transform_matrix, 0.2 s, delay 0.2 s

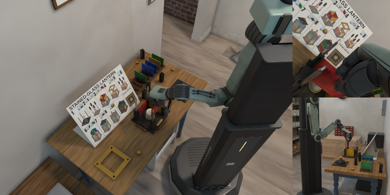R 88 428 188, 16 -3 -99, 63 77 8, 0, tips 20 48 148, 31 64 150, 8 65 150, -13 51 67. Base. Camera -712 537 1285, 61 -4 -79, -5 -100 1
matrix: -0.757 0.635 0.155 0.088 0.638 0.769 -0.031 0.428 -0.139 0.076 -0.987 0.188; gripper: 0.000; thumb: 0.020 0.048 0.148; index: 0.031 0.064 0.150; middle: 0.008 0.065 0.150; ring: -0.013 0.051 0.067
base: 0.000 0.000 0.000

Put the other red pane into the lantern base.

matrix: -0.757 0.634 0.154 0.079 0.637 0.770 -0.038 0.417 -0.143 0.070 -0.987 0.187; thumb: 0.022 0.066 0.141; index: 0.029 0.054 0.146; middle: 0.007 0.056 0.145; ring: -0.013 0.051 0.068
